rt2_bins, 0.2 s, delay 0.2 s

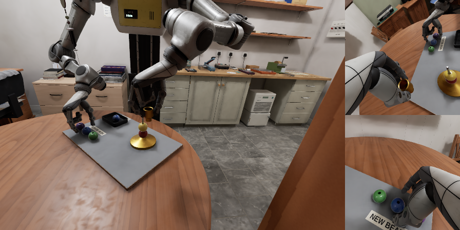R 486 -195 50, 24 35 -91, 82 -57 0, 36, tips 13 14 134, 16 85 136, 7 47 80, -11 44 71. L 656 85 206, 0 0 -100, -14 99 0, 22, tips 15 -31 134, 25 -70 135, 7 -68 136, -11 -47 60. Base. Camera 1071 120 392, -90 8 -43, 5 100 6

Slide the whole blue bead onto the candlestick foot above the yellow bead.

0 128 128 126 128 128 128 185 128 130 128 128 125 128 128 128 128 128 128 128 128 128 128 128 128 128 239 128 128 128 128 128 128 128 128 128 128 128 128 128 128 128
